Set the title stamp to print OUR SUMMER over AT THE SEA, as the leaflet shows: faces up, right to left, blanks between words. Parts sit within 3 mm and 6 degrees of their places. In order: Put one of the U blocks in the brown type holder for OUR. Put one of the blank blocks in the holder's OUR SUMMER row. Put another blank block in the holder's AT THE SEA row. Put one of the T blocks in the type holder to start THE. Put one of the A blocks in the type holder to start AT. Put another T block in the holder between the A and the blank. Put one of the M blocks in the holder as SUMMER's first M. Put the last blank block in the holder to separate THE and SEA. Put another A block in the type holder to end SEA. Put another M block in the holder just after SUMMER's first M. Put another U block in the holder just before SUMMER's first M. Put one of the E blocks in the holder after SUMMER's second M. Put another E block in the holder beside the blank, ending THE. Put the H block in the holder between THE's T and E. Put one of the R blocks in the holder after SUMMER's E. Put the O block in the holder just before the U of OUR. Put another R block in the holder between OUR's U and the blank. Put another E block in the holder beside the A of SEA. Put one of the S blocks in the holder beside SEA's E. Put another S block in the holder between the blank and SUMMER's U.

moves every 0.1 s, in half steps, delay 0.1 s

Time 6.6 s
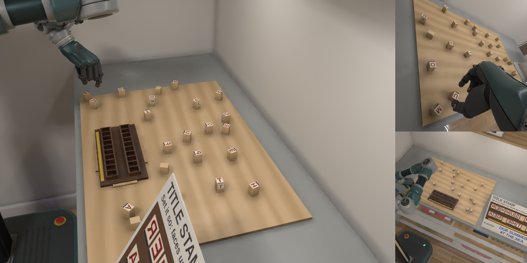C535 R417635511500600499592500460019t515523624i515571625m506543574r490540566l479539559e441554465

R501518494
hold
hold
hold
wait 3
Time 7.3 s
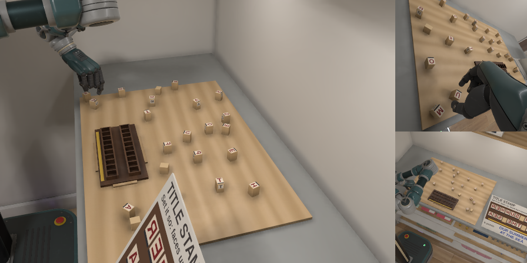C535 R417639509500600500591500458021t515522624i515572626m506543574r490540566l479539560e441558464

R496498503
hold
R497500501
hold
R498500495500502500500
R501500485
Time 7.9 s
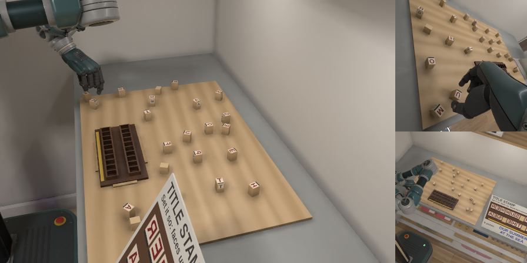C535 R417639509500600500591500458021t515522624i515572626m506543574r490540566l479539560e441558465

R502504479
R504506480501500498500
R500514487
R498522495
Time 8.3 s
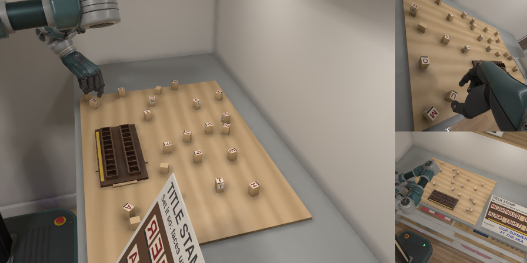C535 R418641505500600500590500457021t515522624i515572626m506543574r490540566l479539560e442558461

R497528501t501505500i500495500
R497528501
R497522501t500505500i500494500
R499512502t500504500i500494500
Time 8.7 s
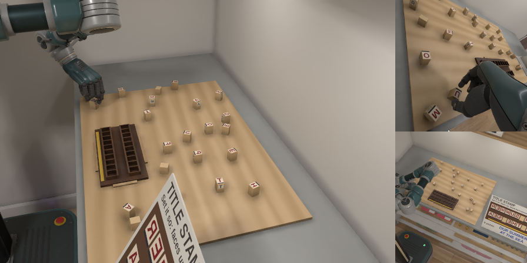C535 R418646505500600500590500457014t515527624i515567626m507543574r490540566l479539560e442562462

R497506501t500503500i500494500
Rt500503500i500494500
Rt500501500i500499499
R498496499t500505499i501494498m500500499r500500499
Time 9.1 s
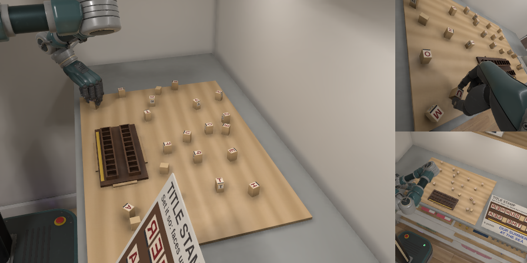C535 R418647505500600500590500457010t515528624i515563626m507543574r490540566l479539560e442562463

R500486500t501510497i502490496m500500497r500500497l500500497
R499472502t501514496i502486496l501500497
R499462497500504500500m500500497r500500497
R502454492500510500500m500500497r500500497l501501498
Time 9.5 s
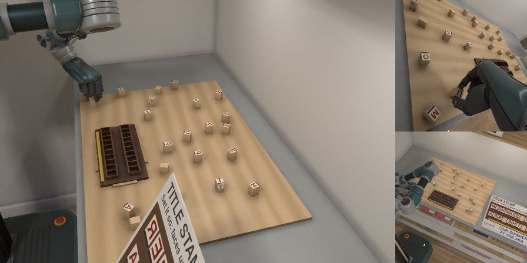C535 R418643505500600500590500457007t515530624i516560625m507543572r490540563l479539557e442560462

R510448478500520500500t501513496m500500497l501501498
R522446459500536500500m500500497r500500497l500500498e507452458
R533452438500556500500m500500497r500500497l500500498e507448445
R540466422498572499500e509464428
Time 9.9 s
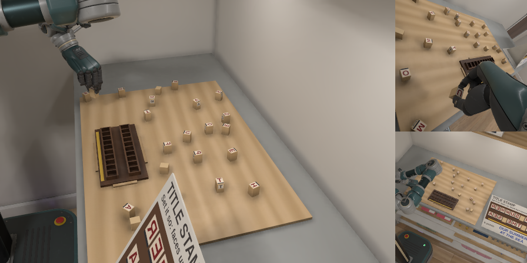C535 R422632498500600501579500439005t515531624i516560625m507544568r490540560l479540555e443553456

R546480411498582499500m500500497r500501497l500501498e504464420
R549492408500584500500e501474410
R547496409500584500500m500500497l500501498e499494400
R547500409497584501500e497508396
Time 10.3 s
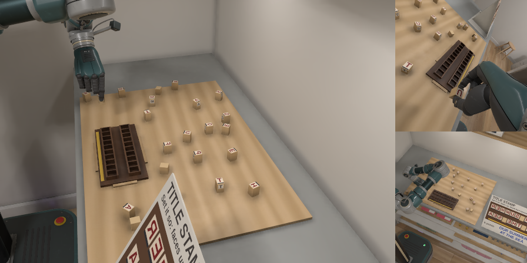C535 R433628476501600501522501403005t515531623i516560625m507544565r490541557l478541552e445545432

R547500409497582501500m500501498r499501499l500501499e490510397
R547500409498582499500e482510397
R546498411498584499500e477510404
R546498411498584499500r500502499
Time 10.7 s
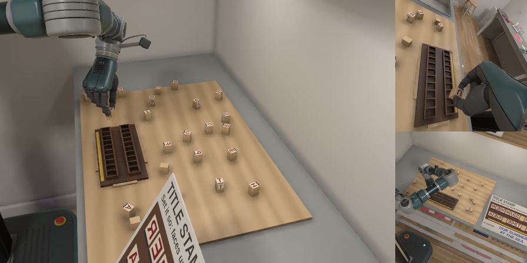C535 R443628458500600500468500405006t515531623i516560625m507545563r490541556l478542551e442547415

R547500412500582500500
R547500412500582500500
R542506418498576499500
R536516429498566499500
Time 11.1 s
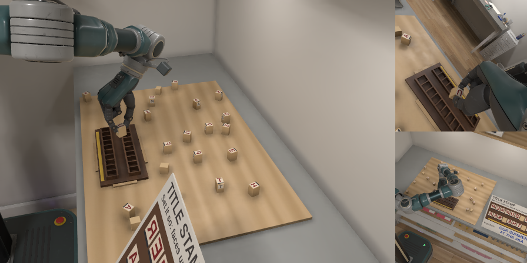C535 R453628439500600500418500443006t515531623i516560625m507545563r490543556l478542551e435550395

R528526447498550499500
R518530467498532499500
R508524481499518497500
R501510494
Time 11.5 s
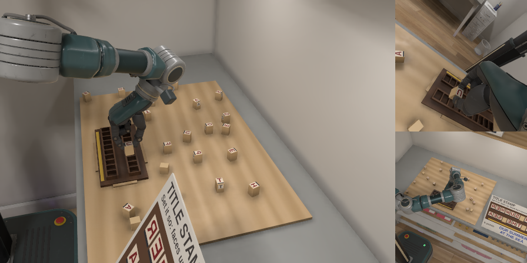C535 R459634428499600499404499473006t515531623i516560625m507545563r490543556l478542551e431554388

hold
R496498503500500500500
hold
hold
R501500503
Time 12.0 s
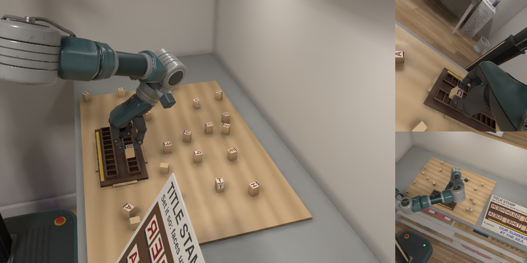C535 R459635428500600500403500475006t515531623i516560625m507545563r490543556l478542551e431555387

R503500506500500504500
R504500509502500505500
R503504506
R499508502
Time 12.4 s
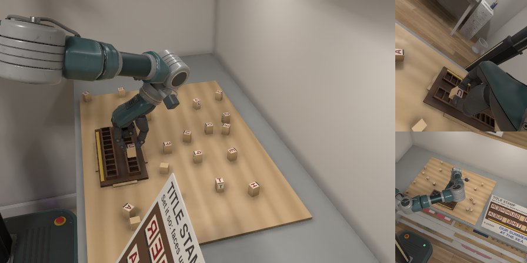C535 R460636429497600501403497474006t515531623i516560625m507545563r490543556l478542551e432556389

R497510501
R497510501
R497510501
R497510501
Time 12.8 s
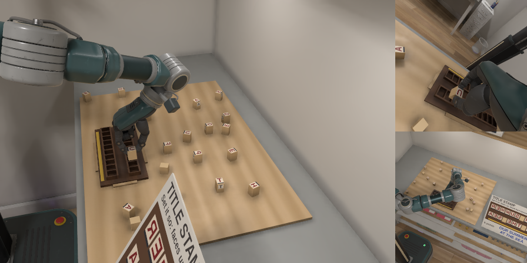C535 R460638429497600500403498475006t515531623i516560625m507545563r490543556l478542551e432557389

R497510501
R496510503
R496510503
R497510501
